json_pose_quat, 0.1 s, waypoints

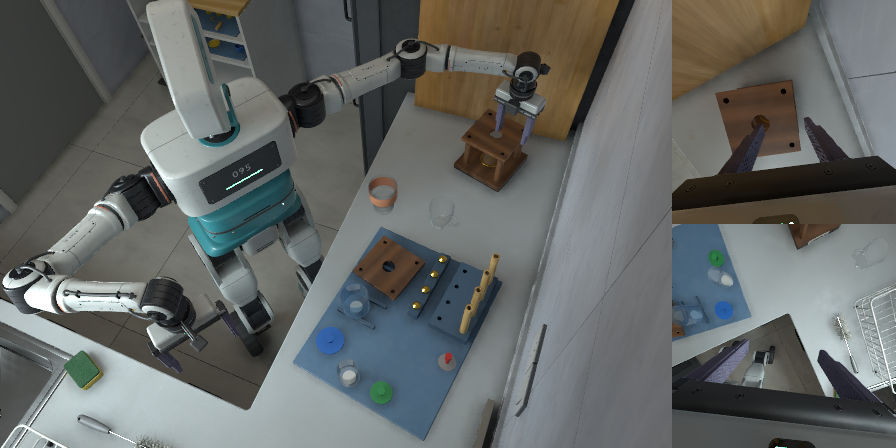R 429 -272 1095, 0 0 -100, 0 -100 0, 128. L 291 771 947, -1 3 -100, 97 26 0, 74. Base. Camera 981 -167 2198, -49 23 -84, 55 83 -10
{"right": {"position": [0.429, -0.272, 1.095], "rotation": [0.000, -1.000, 0.000, 0.000], "gripper": 0.128}, "left": {"position": [0.291, 0.771, 0.947], "rotation": [0.013, -0.609, -0.793, -0.011], "gripper": 0.074}, "base": [0.000, 0.000, 0.000]}

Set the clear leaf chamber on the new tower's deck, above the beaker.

{"right": {"position": [0.429, -0.273, 1.095]}, "left": {"position": [0.331, 0.649, 0.977], "rotation": [0.032, -0.716, -0.696, -0.032], "gripper": 0.082}, "base": [0.000, 0.000, -0.001]}
